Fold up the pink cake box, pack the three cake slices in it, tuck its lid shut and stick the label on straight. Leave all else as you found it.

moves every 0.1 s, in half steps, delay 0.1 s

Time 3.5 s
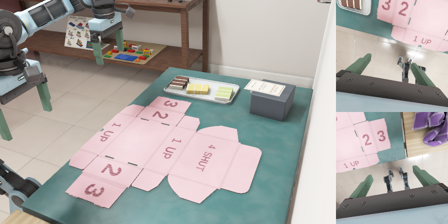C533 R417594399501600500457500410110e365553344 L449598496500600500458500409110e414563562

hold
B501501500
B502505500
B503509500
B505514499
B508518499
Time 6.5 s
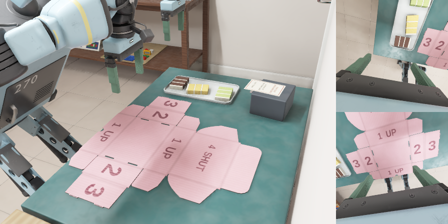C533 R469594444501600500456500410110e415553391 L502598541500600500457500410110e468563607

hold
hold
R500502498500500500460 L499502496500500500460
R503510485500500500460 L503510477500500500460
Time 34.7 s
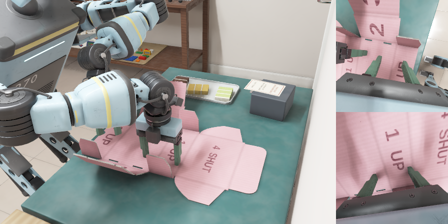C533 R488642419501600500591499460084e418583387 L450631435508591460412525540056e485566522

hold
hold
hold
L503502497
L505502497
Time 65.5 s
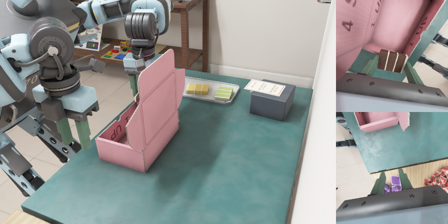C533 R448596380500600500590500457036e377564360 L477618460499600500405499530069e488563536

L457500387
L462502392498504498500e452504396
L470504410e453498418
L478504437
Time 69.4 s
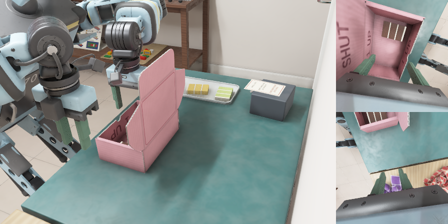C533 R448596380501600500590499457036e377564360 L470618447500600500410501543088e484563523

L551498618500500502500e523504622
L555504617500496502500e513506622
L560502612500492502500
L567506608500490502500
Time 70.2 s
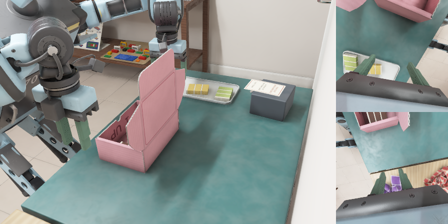C533 R448596380501600500590500457036e377564360 L497620496500600500406500534088e488567572

L593536570500480500500e490520537
L576538549500484500500
L554536531502488500500
L527522512
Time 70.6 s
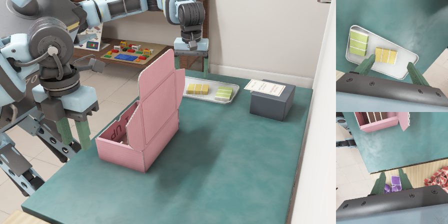C533 R448596380501600500590500457036e377564360 L516627511499600500402499522088e485572581

L509506502500498498500
hold
hold
hold
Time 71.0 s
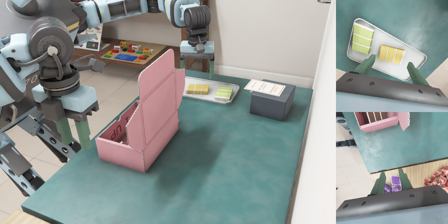C533 R448596380501600500590500457036e377564360 L520629513500600500402500519088e485573582

hold
L500500498
hold
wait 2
L500516500
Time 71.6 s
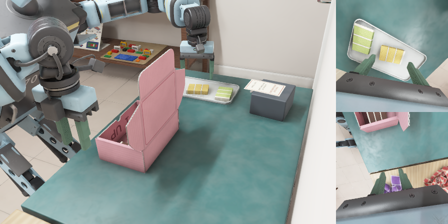C533 R448596380501600500590500457036e377564360 L520629512500600500402500519088e486573581

L500532500
L500544500
L500548500
L500538500500502500500
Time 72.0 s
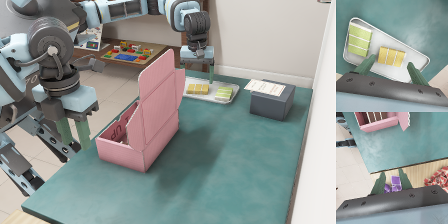C533 R448596380501600500590500457036e377564360 L520635512500600500402500519088e486575581

L500524500
L500512500
hold
hold
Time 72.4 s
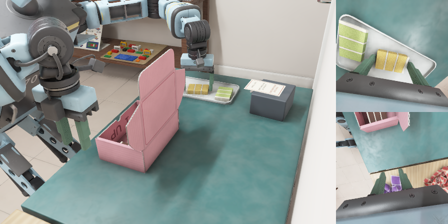C533 R448596380501600500590500457036e377564360 L520641512500600500402500519088e486578581

hold
L502498500500500500481
hold
L500500500
hold
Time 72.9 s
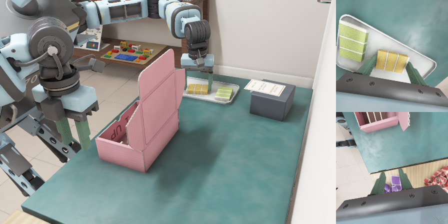C533 R448596380501600500590500457036e377564360 L520641512500600500402500519079e486578581

hold
hold
hold
L500500500500500500497
L500498500500500500496
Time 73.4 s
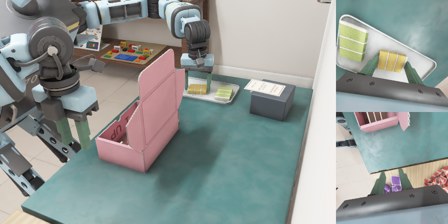C533 R448596380501600500590500457036e377564360 L520641512500600500402500519070e486578581

L495484497502500500509
L488466490
L480462484500504500500e500478498
L485480489
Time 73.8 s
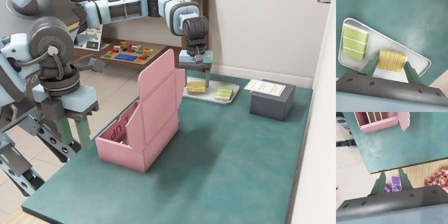C533 R448596380500600500590500457036e377564360 L518637511500600500402500520070e486577581

hold
hold
hold
L485482489500502500500
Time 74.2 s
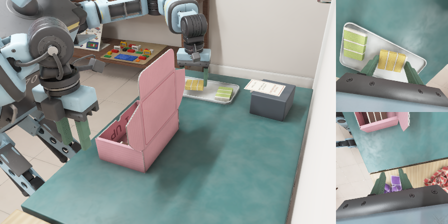C533 R448596380500600500590500457036e377564360 L517635510500600500402500521069e486575580

L468464476500506500500
L446452459500510500500
L428450442500514500500
L421454431500514500500e512470452
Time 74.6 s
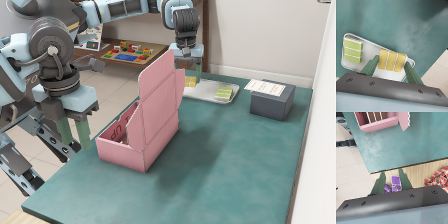C533 R448596380500600500590500457036e377564360 L508627503500600500404500527069e487572578

L418464426500514502500e512472442
L421474419500514500500e512478432
L424482414500512500500e511484418
L430488407500512500500e507488404
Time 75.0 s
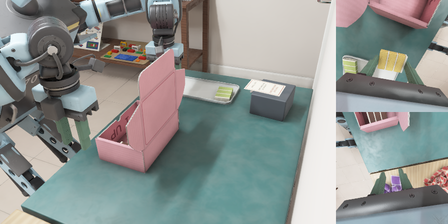C533 R448596380501600500590500457036e377564360 L490620486500600500407500537069e489567566

L437492401500512500500e502490397
L452498396e495492395
L467502397e487492396
L481504412500502500500
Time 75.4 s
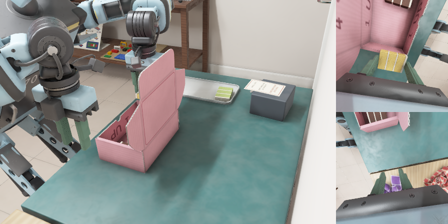C533 R448596380501600500590500457036e377564360 L478618464500600500410500543069e489564543

L492504436
L499502467
hold
hold
